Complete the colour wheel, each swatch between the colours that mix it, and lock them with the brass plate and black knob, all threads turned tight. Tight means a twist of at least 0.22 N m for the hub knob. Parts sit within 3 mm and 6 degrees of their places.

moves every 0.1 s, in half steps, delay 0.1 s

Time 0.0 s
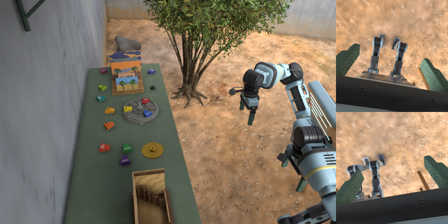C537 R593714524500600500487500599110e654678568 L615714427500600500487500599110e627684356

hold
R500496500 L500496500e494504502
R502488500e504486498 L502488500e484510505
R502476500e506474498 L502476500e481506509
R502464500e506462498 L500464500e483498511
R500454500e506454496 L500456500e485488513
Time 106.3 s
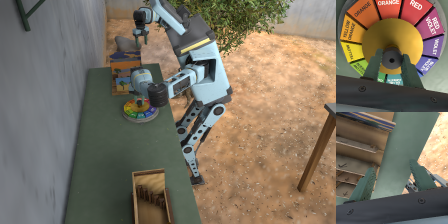C537 R448710732500600500579500562062e482679797 L451752606500600500599500486033e484689537

L500502500500580500500
L500502500500602500500e498492502
L502502500500614502500
L502502498500614502500
L502502498500616502500
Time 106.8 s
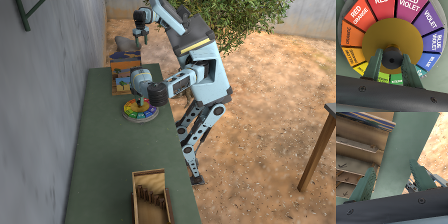C537 R448710732500600500579500562062e482680797 L451752606500600500563500422033e484688537

L502502498500616502500e500492500
L502502498500614500500
L502502498498614500500
L502502498498616502500
L502502498498612502500e500494502
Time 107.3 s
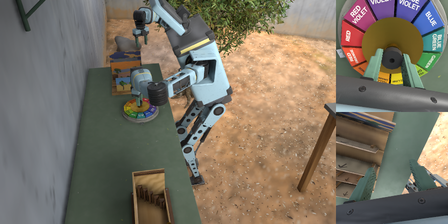C537 R448710733500600500579500562062e482680797 L451752606500600501463501407033e484687536

L500502498498584502500
L500502498500554500500
L500502498500540500500
L500502498500540502500
L500502498500540502500
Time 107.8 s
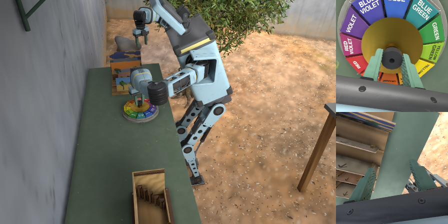C537 R448710733500600500579500562062e482679797 L451752606500600501412501452033e484686537

L500502498498544502500
L500502498498568502500e498492502
L500502498500598502500
L500502498500612502500
L500502498500614502500e500496500
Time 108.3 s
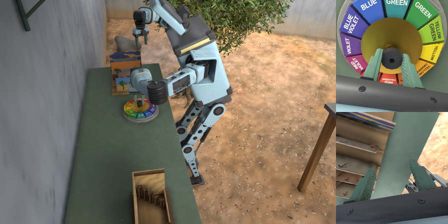C537 R448710733500600500579500562062e482679797 L451752606500600500400500498033e483686537

L500502498500616502500
L500502498500616502500
L500502498500614502500e500494502
L500502498500614502500
L500502498500616502500
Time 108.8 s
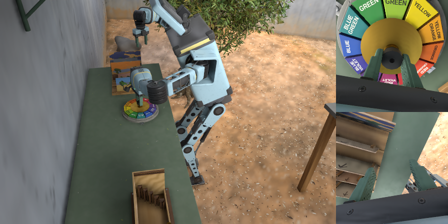C537 R448710733500600500579500562062e482680797 L451752606500600500458500591033e483685537

L500502498500614500500
L500502498500614500500e500494502
L500502498498612502500
L500502498498592502500
L500502498500564500500
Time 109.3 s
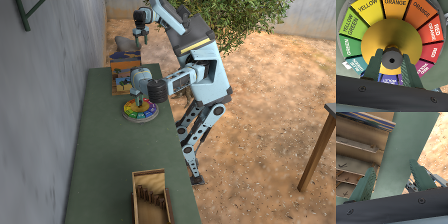C537 R448710733500600500579500562062e482679797 L451752606500600501559499581033e483683537

L500502498500534500500
hold
L500502498500502500500
hold
hold
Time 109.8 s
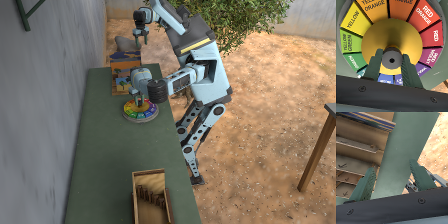C537 R448710733500600500579500562062e482679797 L451752606500600501580499559033e483684537

L500500500500500500500
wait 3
L500502498500474500513
L500502498500446500500
L500502500500416500500
L500500502500394500500e497500504
